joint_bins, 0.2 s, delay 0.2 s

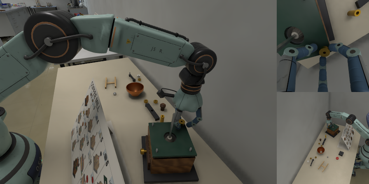R joints 16 43 55 3 72 -38, 602 -177 904, 0 0 -100, 93 36 0, 31, tips 0 -23 146, 20 12 146, -20 12 146. Torso joints 186. Base. Camera 316 -458 1303, 30 76 -57, 93 -37 -1

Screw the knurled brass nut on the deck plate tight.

128 129 126 128 129 42 55 128 128 128 128 128 128 128 128 128 128 128 128 128
